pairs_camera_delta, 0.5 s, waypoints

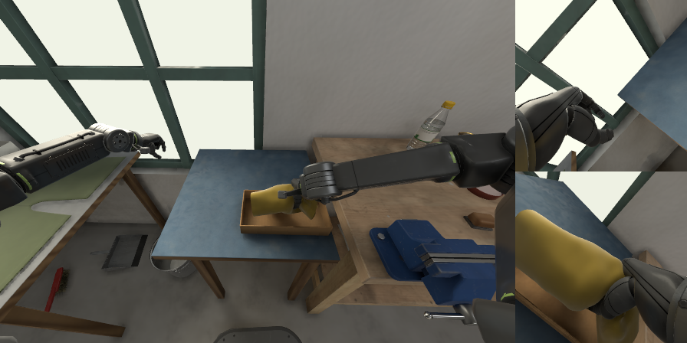R 118 96 540, 0 78 63, -2 -63 78, 17, tips 16 23 103, 16 51 104, 4 55 105, -11 68 102, -23 51 92. L -374 -72 668, 1 55 83, -19 82 -54, 12, tips 13 -22 104, 13 -57 105, 5 -37 62, -9 -34 55, -18 -34 49. Base. Camera 542, 0 -73 -69

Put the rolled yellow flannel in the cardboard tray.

R: position x=+3 y=+29 z=+40 rotation rx=-2.0 ry=-0.1 rz=+0.2 grip=-15 thumb thumb_x=-2 thumb_y=+17 thumb_z=-5 index index_x=+1 index_y=-6 index_z=-2 middle middle_x=-1 middle_y=-5 middle_z=-1 ring ring_x=+0 ring_y=-3 ring_z=+0 little little_x=+0 little_y=+1 little_z=+0 | L: position x=+0 y=+0 z=+1 rotation rx=-0.4 ry=-0.3 rz=-0.1 grip=+1 thumb thumb_x=+0 thumb_y=+1 thumb_z=+0 index index_x=+0 index_y=-1 index_z=+0 middle middle_x=+0 middle_y=+0 middle_z=+0 little little_x=+1 little_y=+0 little_z=-1 | base forward=+0 left=+0 turn_left=+0.0
